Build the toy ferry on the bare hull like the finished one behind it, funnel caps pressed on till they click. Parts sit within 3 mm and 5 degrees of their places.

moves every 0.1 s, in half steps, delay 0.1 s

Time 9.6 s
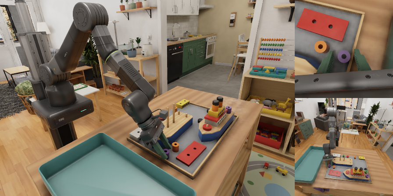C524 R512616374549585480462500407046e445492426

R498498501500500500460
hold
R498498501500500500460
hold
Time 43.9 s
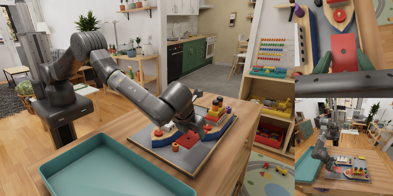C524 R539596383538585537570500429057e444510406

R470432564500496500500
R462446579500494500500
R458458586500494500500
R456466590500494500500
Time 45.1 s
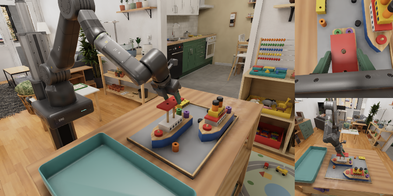C524 R523581417535584541576500434057e434481425

R498498501
R498502501
R498508501497502499500
R498512501
R498512501
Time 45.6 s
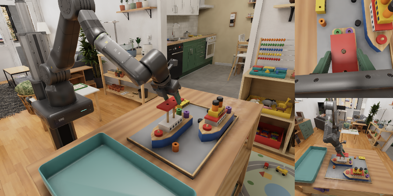C524 R523582417535585539575500434057e434481426

R497516499
R497526499
R498538501
R498546501
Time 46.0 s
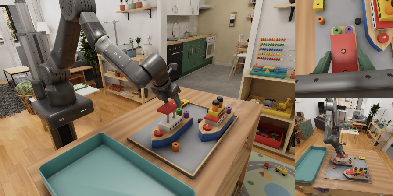C524 R523588417535585539575500434057e436484424

R499548498
R497550499
R498542501
R498528501
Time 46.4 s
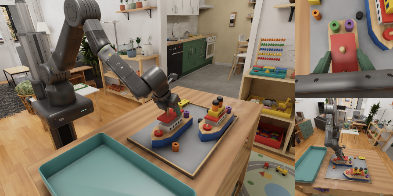C524 R523599417535585540575500434057e440489422

R498512501
hold
hold
R497498499
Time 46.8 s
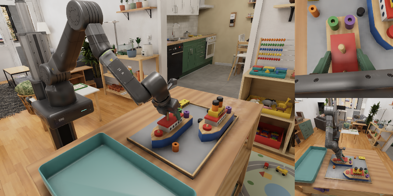C524 R524602417535585539575499434057e441490422

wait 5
R497498499500500500512
hold
hold
hold
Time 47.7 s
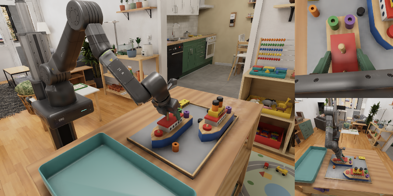C524 R523602417535585539575500434069e441490421

hold
hold
R498488501
R498474501
R502458511
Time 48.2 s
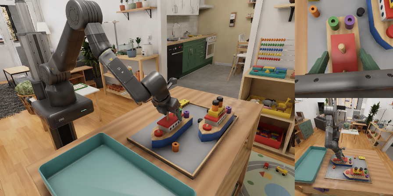C524 R523599417535585539575500434069e440489422

R508446528
R517454553500502500493
R524476578
R528494591500502500500
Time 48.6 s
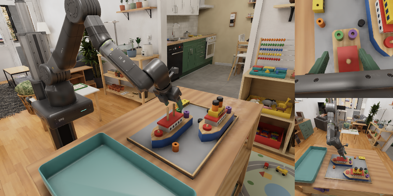C524 R527591428536585539574500433069e439484430

R531502597500502500500
R532506598500502500500
R530508599500502500500
R529508598500502500500
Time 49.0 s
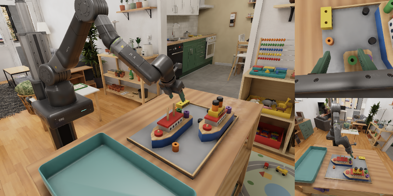C524 R535592450536585538573500432062e445483441

R529506598500502500500
R531508597500502500500
R531512597500502500500
R526526585502502499500
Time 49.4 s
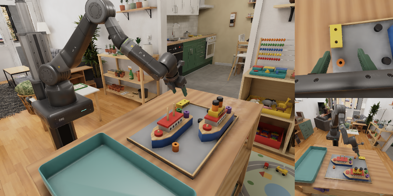C524 R542595472536586537572500431062e451486453

R519542566502502499500
R510548541
R504542517
R498528501
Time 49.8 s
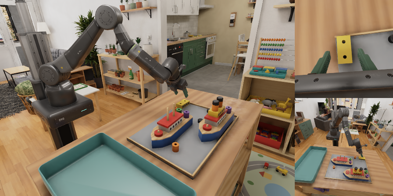C524 R546605482536585537571500430062e457493458

hold
hold
hold
hold
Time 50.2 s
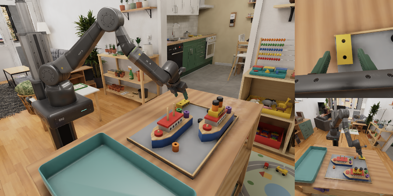C524 R545606481536585538571500430062e457494458

R502512503
R507528507
R510542512499502498500
R511546514
R509536513
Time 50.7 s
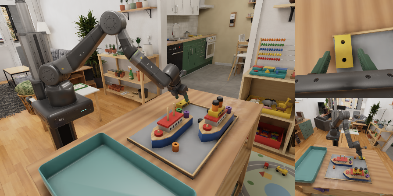C524 R547614484537585537571500429062e462500459

R505524508
R502510503
R498502501
hold
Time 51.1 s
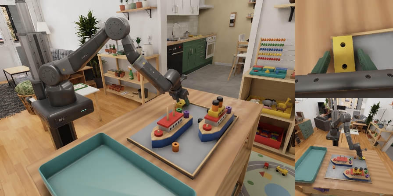C524 R549618485537585537571500429062e463503460

R497498499500500500460
R499496498500500500460
R497498499500500500460
R498498501500500500460
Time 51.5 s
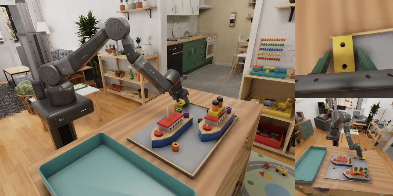C524 R549618485537585537571500429050e463503460

R498498501500500500460
R497498499500500500490
R497494499500500500490
R497480499500500500490
R496462498
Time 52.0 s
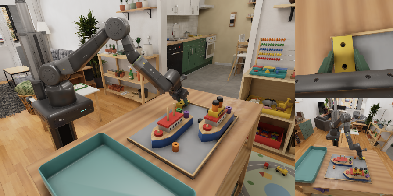C524 R549618485537585537571500429043e463502460

R491442487
R485428469
R476428444500498500500
R470436427500496500500
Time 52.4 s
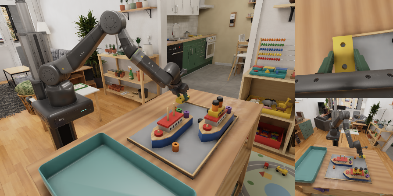C524 R547605480537585537571500429043e456492456

R465444416
R463448412500498500500
R462450411
R462450411500498500500
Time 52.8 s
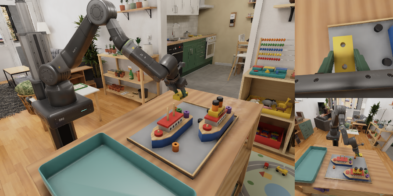C524 R539593461536585538572500431043e447484446

R462450411500498500500
R463448409500498500500
R463450409500496500500
R462450411
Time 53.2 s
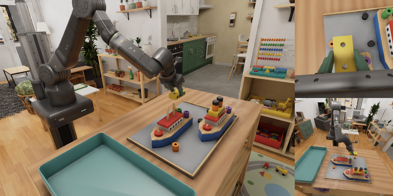C524 R531582441536585538573500432043e438478437

R462450411500498500500
R463456412
R468482421500498500500
R472510435
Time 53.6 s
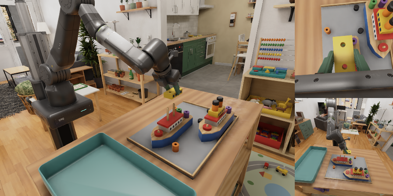C524 R523573421535585539575500433043e430476429

R483528463
R494532490
R499522503
R499506503
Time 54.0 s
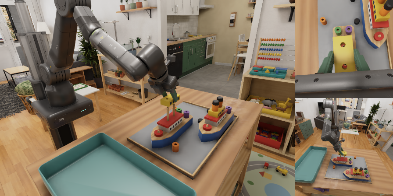C524 R521579415535585539575500434043e431479425

hold
hold
R500504500
R500510500498500501500
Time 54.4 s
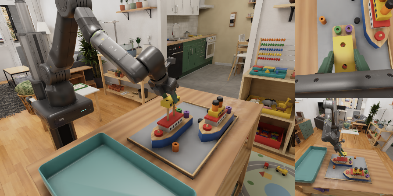C524 R521579415535585539575500434043e432479425

R500512500
R497512499
R497518499
R498524501
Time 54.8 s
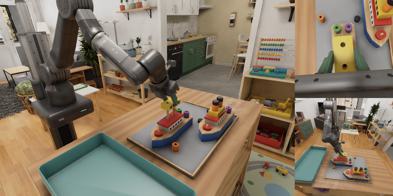C524 R521583415535585539575500434043e433481424

R498536501
R498542501
R497546499
R497542499
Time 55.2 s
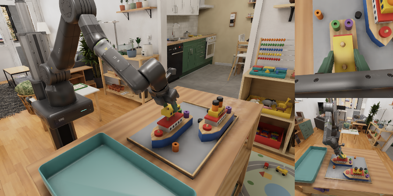C524 R521592414534586539575500434043e436485422

R496532500
R498518501
R497508499
hold
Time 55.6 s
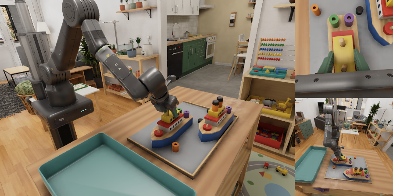C524 R521598415534586539575500434043e438488421

hold
R498498501500500500512
hold
hold
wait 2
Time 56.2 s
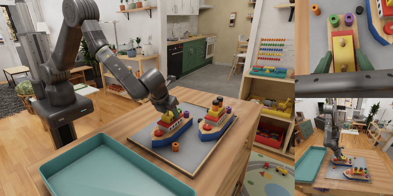C524 R521598415534586539575500434055e438488421

hold
R497490499
R497476499
R498456501
R498436501
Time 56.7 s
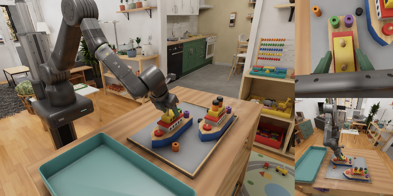C524 R521593414535585539575500434055e436485422

R499426510500502500491
R501428528500510500500
R505452549500518500500
R509490570500526500500
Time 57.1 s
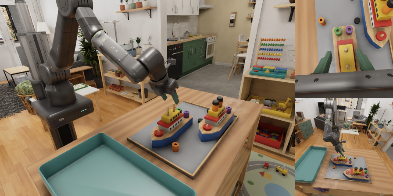C524 R522579420537586536570500428054e431476429

R511522581500532500500
R512538585500534500500
R511544583500536500500
R511546583499536498500
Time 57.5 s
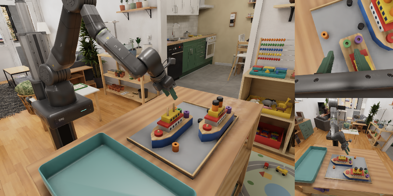C524 R525586439545586525549500413046e434474441

R511546583499534498500
R511546583500534500500
R507548578500532500500
R508548571500528500500
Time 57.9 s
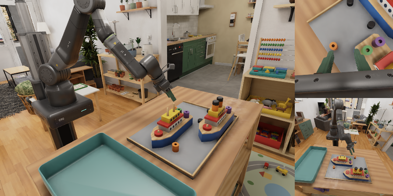C524 R528597457550586512525500403046e441476453

R505542552500522500500
R502536525
R500524507
R498510501502502499500
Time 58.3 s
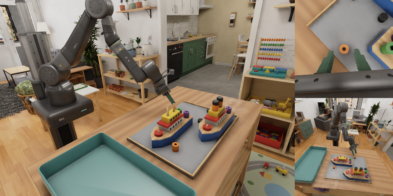C524 R529605464551586507515500401046e447481460

hold
R497496499499500498500
hold
hold
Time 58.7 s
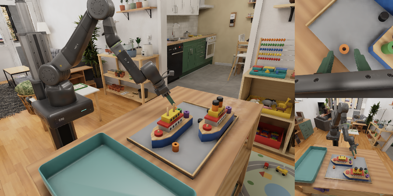C524 R529606464551586507514500401046e447481461

hold
R503512501
R511528502500500500500
R517542504
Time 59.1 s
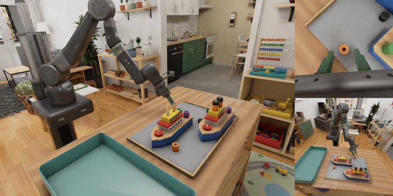C524 R530609464551586507514500401046e450483462

R518544503500500500500
R514536503
R508524502
R503512501
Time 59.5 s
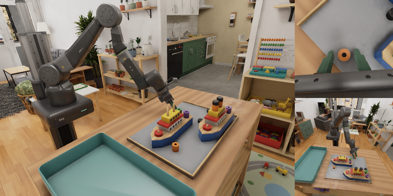C524 R534617465551586507514500401046e456490465

hold
hold
R497496499500500500460
R497496499500500500460
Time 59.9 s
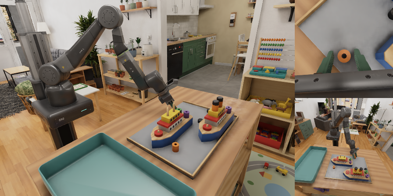C524 R534618465551586507514500401046e456491465

R497498499500500500460
hold
R497498499500500500460
R497498499500500500490
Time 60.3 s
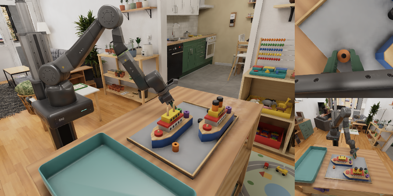C524 R534618465550586507514500401026e456491465

R498494501500500500490
R500482500502500499490
R499468498
R496452493
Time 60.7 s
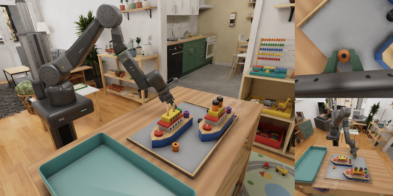C524 R534614465551586507514500401026e454489463

R496440486500502500500
R491438468500504500500
R486436445501506502500
R484436430501506502500
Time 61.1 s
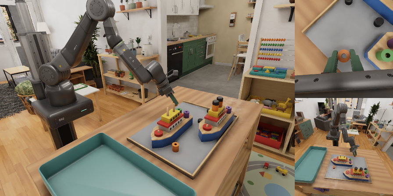C524 R533601457551586506511500401026e445480454

R484440423500508500500
R484442420500508500500
R484442420500508500500
R483442418500510500500
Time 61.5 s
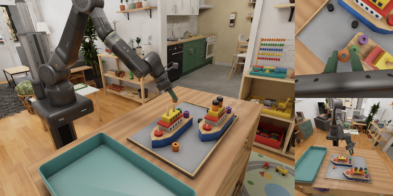C524 R530588440551586503505500400026e436473447

R483442418500510500500
R483448421500508500500
R485454424498508501500
R489476445497506499500
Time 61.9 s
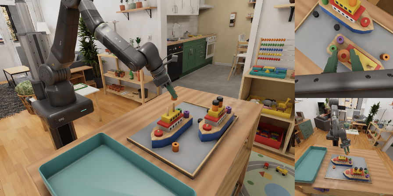C524 R526577422551586499498500400026e428469441

R494504473
R496516491500502500500
hold
hold
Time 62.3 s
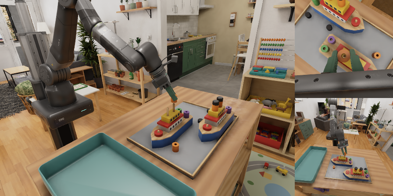C524 R526578418551586498496500400026e428469439

hold
hold
R498504501
R498510501
R498514501
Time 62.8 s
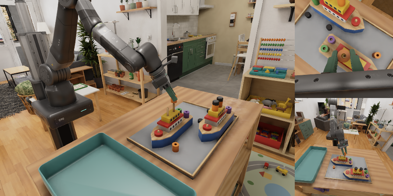C524 R526580418551586498496500400026e428470439

R498514501
R498516501
R498522501
R498532501
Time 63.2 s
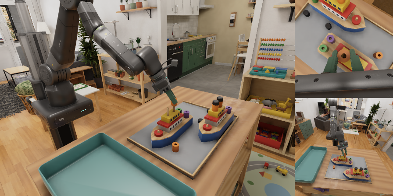C524 R526584418551586498496500400026e431472438

R498538501
R498532501
R498518501
R498508501
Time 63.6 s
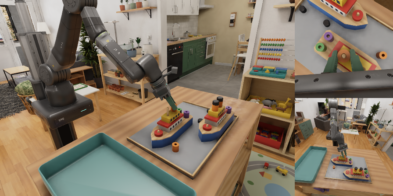C524 R526591418551586498496500400026e434475437

hold
hold
R498500501502500499513
hold
R497500499500500500500
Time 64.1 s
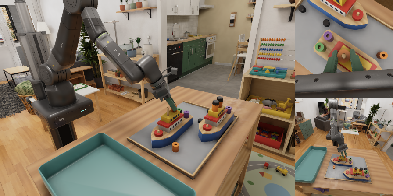C524 R526591418552586498496500400026e434475437

hold
hold
hold
R498488501
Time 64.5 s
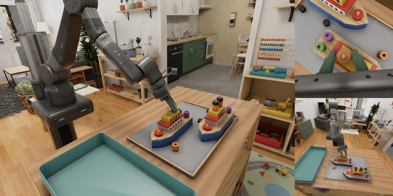C524 R526591418551586498496500400039e434475437

R498472501
R498450501
R497428499
R495426489501506502506
